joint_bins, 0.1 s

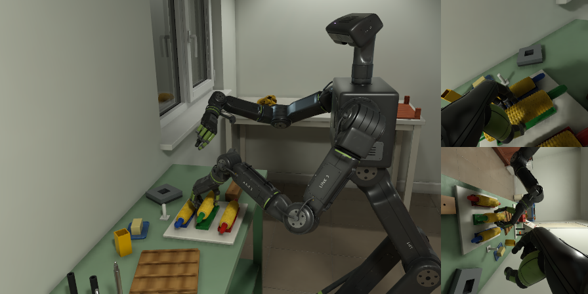R joints 58 28 -37 71 95 -77 -106, 607 -114 224, 56 36 -75, -47 88 7, 17, tips 14 24 124, 15 69 126, 6 44 74, -10 40 66, -21 39 60. L joints 28 16 -28 99 23 -77 30, 535 86 78, -3 -22 -97, -99 11 0, 37, tips 15 -19 124, 21 -71 125, 4 -71 125, -12 -71 121, -28 -68 109. Torso joints 463. Base. Camera 231 1324 743, 19 -92 -34, -98 -19 -3

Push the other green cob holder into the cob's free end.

128 128 128 128 128 128 128 45 128 128 128 128 128 128 128 128 128 128 128 128 128 128 128 126 128 127 125 126 132 128 60 128 128 128 128 128 128 128 128 128 128 128 128 128 128 128 128 128 128 128
